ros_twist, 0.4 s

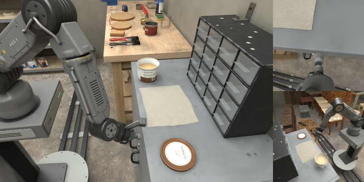R 542 -139 835, 63 28 -73, 29 -95 -11, 40. Base. Camera 486 -550 1420, 8 76 -64, 99 -11 -1

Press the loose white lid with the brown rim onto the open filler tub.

twist: {linear: {x: -0.041, y: -0.005, z: 0.057}, angular: {x: -0.03, y: 0.08, z: 0.00}}
gripper: {position: 0.040}
cmd_vel: {linear: {x: 0.000, y: 0.000}, angular: {z: 0.000}}
